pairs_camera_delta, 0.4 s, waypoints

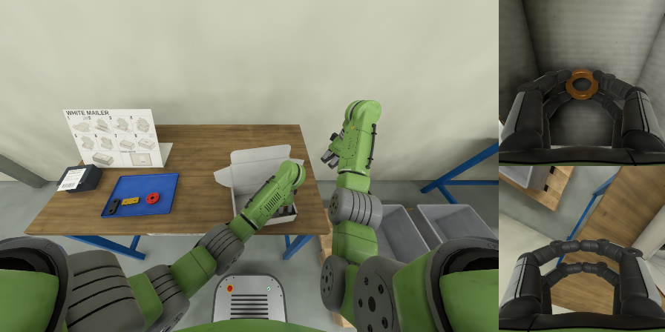R 354 -12 722, 0 61 79, -83 44 -34, 0, tips 18 -8 130, 18 5 130, -18 6 130, -18 -7 130. L 139 180 752, 1 61 79, -17 -78 60, 28, tips 19 22 145, 18 -22 145, -18 -23 145, -18 23 145. Base. Head 0 52. Camera 723, 0 -61 -79

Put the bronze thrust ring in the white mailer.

R: position x=+0 y=+0 z=+0 thumb thumb_x=+0 thumb_y=+1 thumb_z=-1 index index_x=+0 index_y=-3 index_z=-2 middle middle_x=+0 middle_y=-2 middle_z=-1 ring ring_x=+0 ring_y=+3 ring_z=-1 | L: position x=-1 y=+0 z=+0 grip=+2 thumb thumb_x=+0 thumb_y=+2 thumb_z=+0 index index_x=+0 index_y=-2 index_z=+0 middle middle_x=+0 middle_y=-2 middle_z=+0 ring ring_x=+0 ring_y=+2 ring_z=+0 | base forward=+0 left=+0 turn_left=+0.0
